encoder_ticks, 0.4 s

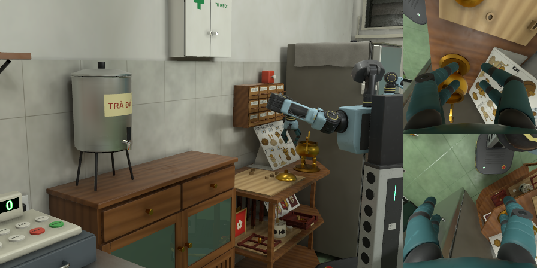R joints 45 102 7 137 139 -116 -36, 218 -300 371, 0 0 -100, 0 100 0, 112, tips 19 -66 131, 19 66 131, -19 66 131, -19 -66 131. L joints 128 57 -124 117 -77 65 102, 465 192 213, 21 -18 -96, 67 74 1, 37, tips 19 27 131, 19 -27 131, -19 -27 131, -19 27 131. Torso joints 608. Base. Camera -1698 1624 676, 92 -36 -17, -37 -93 0
2564,3214,2129,3602,3630,733,1637,112,19,-66,131,19,66,131,-19,66,131,-19,-66,131,3508,2700,632,3383,1177,2783,3204,37,19,27,131,19,-27,131,-19,-27,131,-19,27,131,608,0,0,2048

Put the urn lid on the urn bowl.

2561,3215,2131,3602,3629,733,1636,112,19,-66,131,19,66,131,-19,66,131,-19,-66,131,3422,2848,620,3488,1063,2900,3192,37,19,27,131,19,-27,131,-19,-27,131,-19,27,131,608,0,0,2048
